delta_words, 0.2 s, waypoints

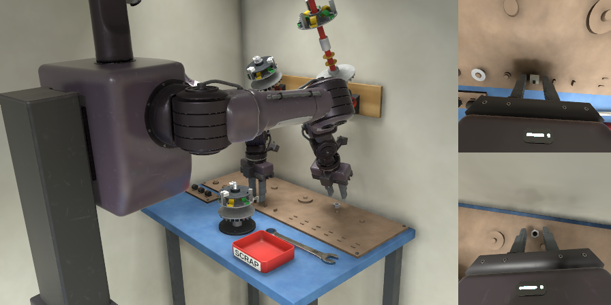R 304 566 1276, 29 88 37, 78 0 -62, 33. L 61 593 1340, 0 100 0, 61 0 -79, 34. Base. Camera 1472, -2 31 95, 100 5 0

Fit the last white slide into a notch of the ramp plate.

R right 0 L away 1 tipaway 0 close 34 B500500500
